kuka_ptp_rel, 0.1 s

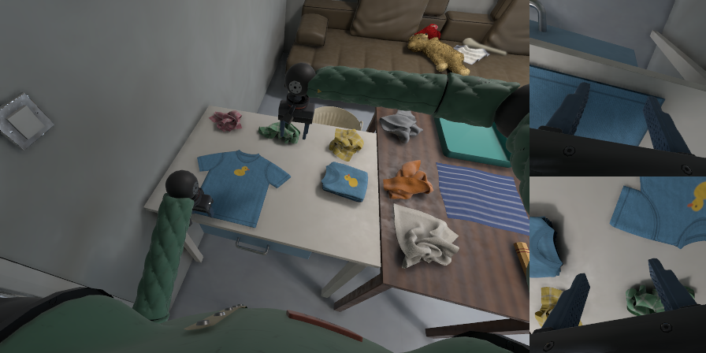R joints 80 31 -94 100 -101 82 -104, 754 -34 984, 0 0 -100, 10 100 0, 68. L joints -10 9 -1 127 10 -110 0, 504 272 810, 12 -2 -99, 11 99 0, 62. Torso joints 811. Base. Head 6 53. Camera 135 7 1561, 59 6 -81, 10 -100 0

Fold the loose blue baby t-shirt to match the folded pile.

R: PTP_REL {A1 -0.54, A2 -2.32, A3 -0.20, A4 -2.17, A5 -0.46, A6 -0.23, A7 0.57}
R: GRIP(64.9)
L: PTP_REL {A1 0.20, A2 0.27, A3 0.02, A4 -0.21, A5 0.33, A6 0.16, A7 -0.46}
L: GRIP(58.0)
